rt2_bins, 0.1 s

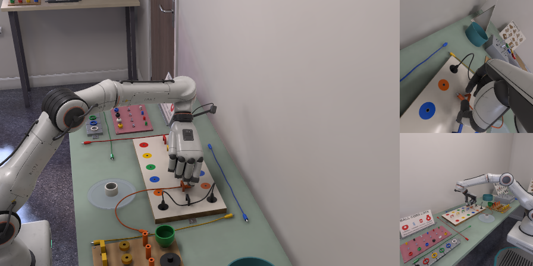R 636 142 51, -14 0 -99, -1 -100 0, 9, tips 24 45 155, 25 89 157, 9 62 106, -14 57 94, -31 55 85. Base. Camera 306 -1035 1002, 25 81 -53, 96 -28 4

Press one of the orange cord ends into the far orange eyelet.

0 128 128 128 127 129 127 239 128 128 128 128 128 128 128 128 128 128 128 128 128 128 128 128 128 128
